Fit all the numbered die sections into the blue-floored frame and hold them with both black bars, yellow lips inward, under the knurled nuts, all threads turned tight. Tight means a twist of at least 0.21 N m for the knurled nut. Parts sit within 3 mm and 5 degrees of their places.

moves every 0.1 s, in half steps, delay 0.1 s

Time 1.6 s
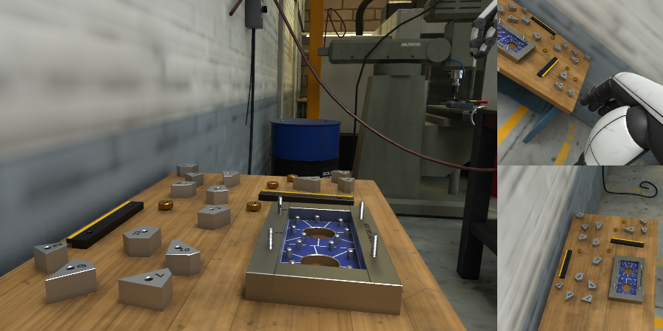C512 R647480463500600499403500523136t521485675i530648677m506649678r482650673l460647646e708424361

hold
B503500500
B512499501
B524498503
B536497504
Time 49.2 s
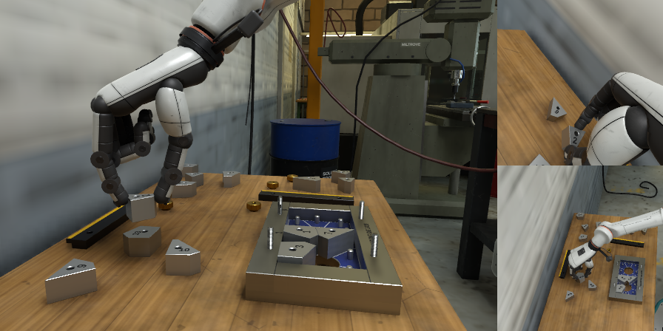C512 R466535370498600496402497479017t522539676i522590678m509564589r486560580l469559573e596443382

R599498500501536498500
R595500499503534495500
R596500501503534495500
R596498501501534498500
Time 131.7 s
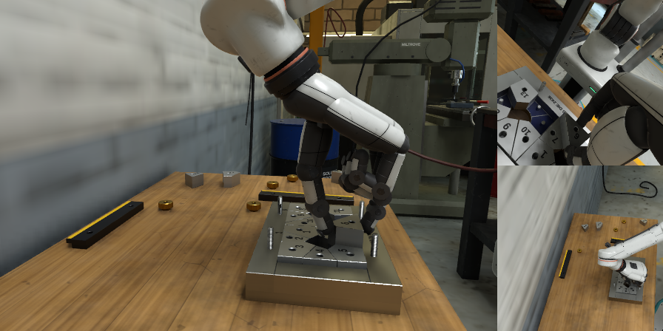C512 R530544367501600504600498509018t521540677i521595678m509564589r486561579l469560572e594444373

R504504501
R504504501
R502506501
R502508501
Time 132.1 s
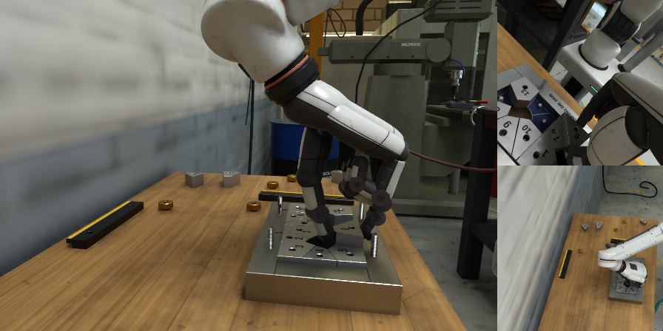C512 R530546367501600504600498509018t521540677i521595678m509564589r486561579l469560572e593445373

hold
hold
hold
R502496501t501518495i502483496
Rt500505499i500495499
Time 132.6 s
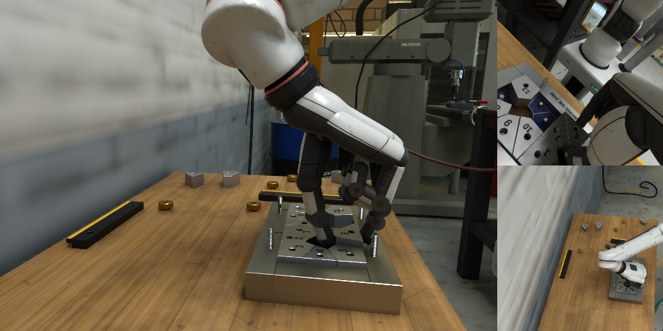C512 R530547367501600504600498509018t521540677i521596678m509564589r486561579l469560572e593445373

R502494501t500499500i500501500
R502490501t500498500
R502482501t500498500i500501500
R503474503t500492500i500506500m500499505r500499502l500499502
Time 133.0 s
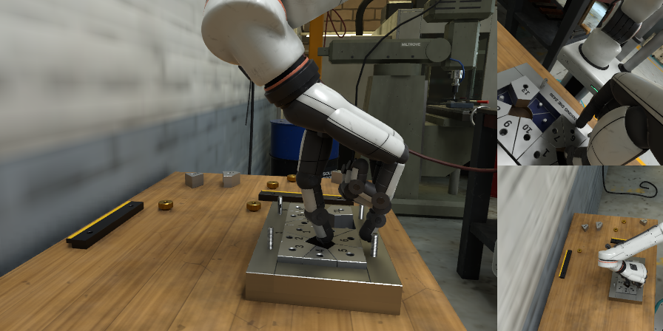C512 R530546367501600504600498509020t521539677i521596678m509564589r486561579l469560572e593445373

R499464511500498500500t500488500i500511500m500498510r500497509l501497508
R494456522500492500500t500488500i500511500m500497511r500499507l501498505
R483468550498482501500i500506500m500499510r500499504l501498508
R474486580496470499500r500500503l501499506
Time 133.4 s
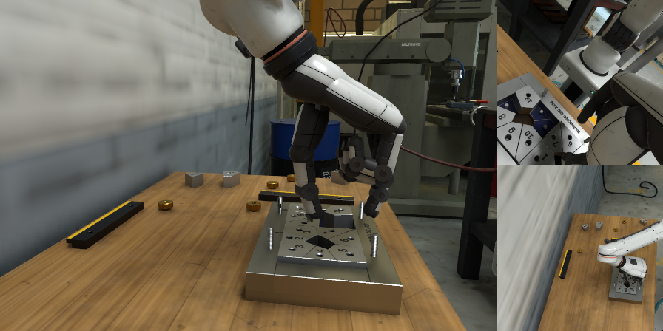C512 R529538371501600503599499514037t521527677i521608678m509561600r486559587l469557578e595444374

R464496603495462497500m500501504
R459498615497458497500r500500503
R455500622498454499500r500500503l500500501
R455500624498452499500
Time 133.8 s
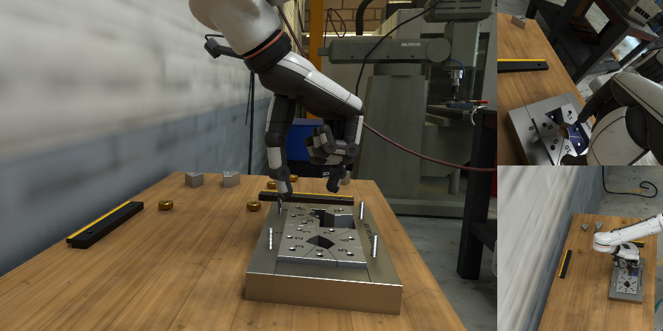C512 R521537393502600498591499542039t521525677i521609678m509562605r486558590l470556584e592445378

R456498626499452498500r500499502
R456498626499452498500r500499502
R453500625499452498500
R452498627499452498500
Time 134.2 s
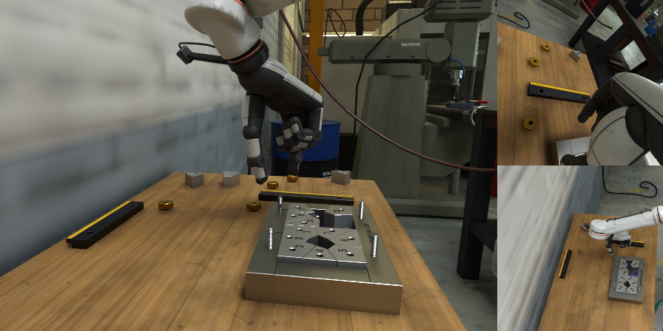C512 R511537420506600495570499572039t521525677i521609678m509562605r486557593l469556584e589447385

R453498625499452496500
R453498625501452498500
R453498625501452498500
R453498623501452498500
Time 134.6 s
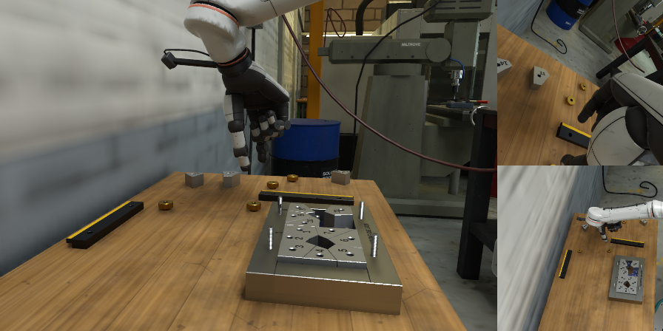C512 R501538447513599495540499592039t521525677i521609678m509562605r486557593l469556584e584451393

R453498625502452499500
R454498618502454499500
R461502600504460499500
R471508574504470501500
